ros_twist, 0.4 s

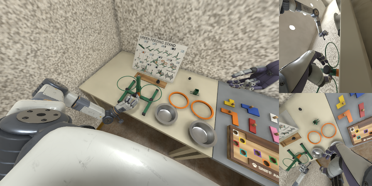R 560 -224 1186, -32 88 -34, 12 -32 -94, 32, tips 15 23 124, 24 70 126, 7 70 125, -10 40 66, -21 39 60. L 442 216 946, 99 -7 9, 10 83 -55, 43, tips 15 -18 124, 24 -76 125, 7 -76 125, -10 -41 61, -22 -40 55. Base. Head 24 54. Camera 117 30 1493, 54 24 -81, 41 -91 0

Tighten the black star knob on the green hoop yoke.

right_twist: {linear: {x: 0.000, y: 0.000, z: 0.000}, angular: {x: 0.00, y: 0.00, z: 0.00}}
right_gripper: {position: 0.032}
right_thumb: {thumb_x: 0.000, thumb_y: 0.000, thumb_z: 0.000}
right_index: {index_x: 0.000, index_y: 0.000, index_z: 0.000}
right_middle: {middle_x: 0.000, middle_y: 0.000, middle_z: 0.000}
right_ring: {ring_x: 0.000, ring_y: 0.000, ring_z: 0.000}
right_little: {little_x: 0.000, little_y: 0.000, little_z: 0.000}
left_twist: {linear: {x: 0.001, y: 0.001, z: 0.004}, angular: {x: 0.02, y: 0.21, z: 0.04}}
left_gripper: {position: 0.043}
left_thumb: {thumb_x: 0.000, thumb_y: 0.000, thumb_z: 0.000}
left_index: {index_x: 0.000, index_y: 0.000, index_z: 0.000}
left_middle: {middle_x: 0.000, middle_y: 0.000, middle_z: 0.000}
left_ring: {ring_x: 0.000, ring_y: 0.000, ring_z: 0.004}
left_little: {little_x: 0.002, little_y: 0.000, little_z: 0.003}
cmd_vel: {linear: {x: 0.000, y: 0.000}, angular: {z: 0.000}}
head: {pan: 0.00, tilt: 0.00}
